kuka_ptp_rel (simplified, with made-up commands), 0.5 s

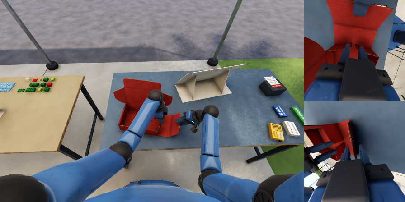R joints 13 6 93 35 -95 3, 500 -178 857, 16 55 -82, -14 -81 -57, 30. L joints -28 25 74 12 -96 -73, 519 -66 864, -5 -21 -98, -98 22 0, 29. Torso joints 717. Base. Head 0 54. Camera 103 0 1634, 59 0 -81, 0 -100 0

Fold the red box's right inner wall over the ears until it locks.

R: PTP_REL {A1 -2.47, A2 -0.16, A3 -3.65, A4 -0.65, A5 4.60, A6 -0.35}
L: PTP_REL {A1 0.13, A2 0.12, A3 -0.89, A4 0.03, A5 0.69, A6 -0.28}
L: GRIP(30.2)
